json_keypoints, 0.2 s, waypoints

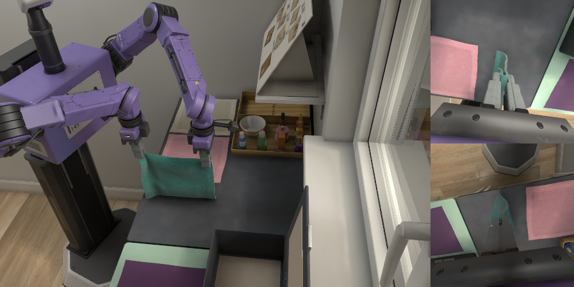R 346 -22 974, 0 0 -100, -35 94 0, 3. L 545 51 955, 0 0 -100, 35 -94 0, 12. Base. Camera 1075 -710 1829, -41 63 -66, 87 49 -7
{"right": {"points": [345.5, -22.7, 1093.9, 350.0, -33.4, 973.9, 341.7, -11.5, 973.9]}, "left": {"points": [545.5, 51.0, 1074.7, 550.7, 36.3, 954.6, 539.5, 66.3, 954.7]}, "base": [0.0, 0.0, 0.000]}

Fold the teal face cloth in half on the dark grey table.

{"right": {"points": [356.6, -52.3, 1067.8, 361.0, -63.4, 947.8, 352.8, -41.3, 947.8]}, "left": {"points": [555.9, 21.7, 1048.5, 561.0, 8.2, 928.6, 551.1, 34.7, 928.5]}, "base": [-0.1, 0.0, 0.001]}
